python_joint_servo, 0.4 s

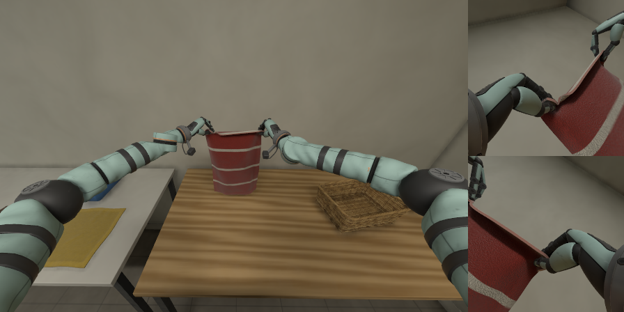R joints 83 49 -79 78 147 34 -70, 721 -115 479, 81 28 -51, 48 17 86, 0, tips 17 30 105, 18 42 105, 4 34 102. L joints 77 44 -63 63 3 7 78, 723 94 478, 65 -52 -56, -43 35 -83, 0, tips 12 -32 104, 18 -39 105, 4 -41 106. Torso joints 377. Base. Head 0 30. Camera 101 0 732, 85 0 -52, 0 -100 0
right.servo_j([1.448, 0.856, -1.377, 1.355, 2.565, 0.589, -1.230])
right.gripper.move(0.000)
right.move_thumb(0.017, 0.030, 0.105)
right.move_index(0.018, 0.042, 0.105)
right.move_middle(0.004, 0.034, 0.102)
left.servo_j([1.343, 0.773, -1.107, 1.098, 0.048, 0.118, 1.357])
left.gripper.move(0.000)
left.move_thumb(0.012, -0.032, 0.104)
left.move_index(0.018, -0.039, 0.105)
left.move_middle(0.004, -0.041, 0.106)
torso.move(0.377)
base.move(0.000, 0.000, 0.000)
head.move(-0.001, 0.523)

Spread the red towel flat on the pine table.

right.servo_j([1.451, 0.876, -1.381, 1.394, 2.570, 0.614, -1.243])
right.move_thumb(0.017, 0.066, 0.084)
right.move_index(0.014, 0.017, 0.091)
right.move_middle(0.004, 0.029, 0.098)
left.servo_j([1.337, 0.797, -1.100, 1.147, 0.054, 0.089, 1.363])
left.move_thumb(0.018, -0.068, 0.083)
left.move_index(0.014, -0.016, 0.090)
left.move_middle(0.004, -0.027, 0.097)
base.move(0.035, 0.000, -0.002)
head.move(-0.001, 0.525)
